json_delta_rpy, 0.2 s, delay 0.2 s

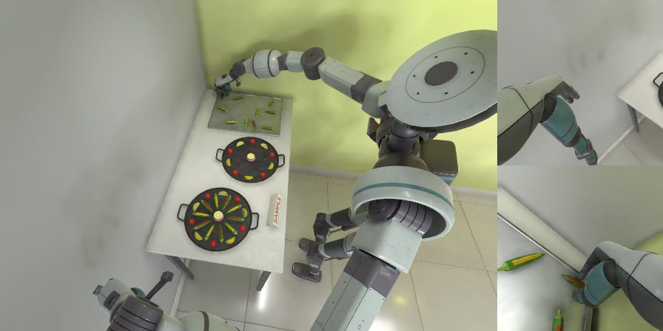R 947 -535 886, 7 -12 -99, 97 25 4, 13, tips 21 35 153, 23 81 155, 9 55 93. L 638 659 1150, 0 0 -100, -100 0 0, 119, tips 21 13 152, 30 -130 154, 6 -130 154. Base. Camera 333 611 1925, 19 -54 -82, -93 -37 3

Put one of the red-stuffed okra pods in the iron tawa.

{"right": {"grip": 0.03, "thumb": {"thumb_x": 0.4, "thumb_y": 2.1, "thumb_z": 0.1}, "index": {"index_x": 0.6, "index_y": -2.2, "index_z": 0.1}}}
